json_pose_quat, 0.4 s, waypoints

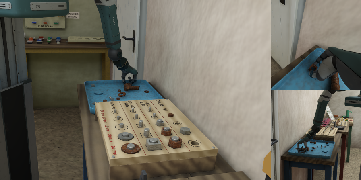R 267 558 19, -22 21 -95, 71 71 -1, 11, tips 16 28 124, 16 64 125, 6 43 73. Base. Camera 817 -826 486, -32 89 -32, 93 36 5
{"arm": {"position": [0.267, 0.558, 0.019], "rotation": [0.141, -0.378, -0.913, -0.055], "gripper": 0.011, "thumb": [0.016, 0.028, 0.124], "index": [0.016, 0.064, 0.125], "middle": [0.006, 0.043, 0.073]}, "base": [0.000, 0.000, 0.000]}

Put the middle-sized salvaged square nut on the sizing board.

{"arm": {"position": [0.267, 0.558, 0.034], "rotation": [0.135, -0.383, -0.912, -0.059], "gripper": 0.000, "thumb": [0.016, 0.033, 0.123], "index": [0.016, 0.058, 0.124], "middle": [0.006, 0.043, 0.069]}}
